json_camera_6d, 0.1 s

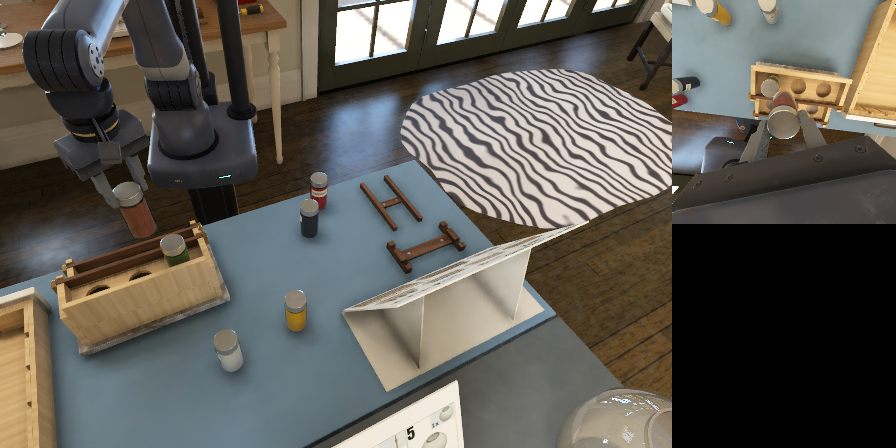R -343 -54 683, -4 66 75, -62 57 -54, 42. Base. Camera 820, 5 -65 -75
{"arm": {"position": [-0.343, -0.054, 0.683], "rotation": [0.782, 0.488, -0.387, -0.621, 0.572, -0.535], "gripper": 0.042}, "base": [0.000, 0.000, 0.000]}

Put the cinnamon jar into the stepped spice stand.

{"arm": {"position": [-0.367, -0.011, 0.695], "rotation": [0.500, 0.663, -0.557, -0.865, 0.351, -0.359], "gripper": 0.033}, "base": [0.000, 0.000, 0.000]}
